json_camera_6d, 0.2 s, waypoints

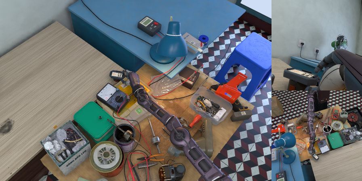R -67 -75 1408, -64 -18 75, 10 -98 -15, 20, tips 13 17 104, 13 62 105, 5 36 63, -8 34 56, -18 33 50. Camera 1244, 4 -55 -84
{"arm": {"position": [-0.067, -0.075, 1.408], "rotation": [-0.763, 0.018, -0.646, 0.103, -0.983, -0.149], "gripper": 0.020, "thumb": [0.013, 0.017, 0.104], "index": [0.013, 0.062, 0.105], "middle": [0.005, 0.036, 0.063], "ring": [-0.008, 0.034, 0.056], "little": [-0.018, 0.033, 0.050]}}

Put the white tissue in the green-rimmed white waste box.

{"arm": {"position": [-0.068, -0.075, 1.408], "rotation": [-0.763, 0.018, -0.646, 0.103, -0.983, -0.150], "gripper": 0.011, "thumb": [0.013, 0.024, 0.103], "index": [0.013, 0.055, 0.104], "middle": [0.005, 0.036, 0.060], "ring": [-0.008, 0.034, 0.054], "little": [-0.017, 0.033, 0.048]}}
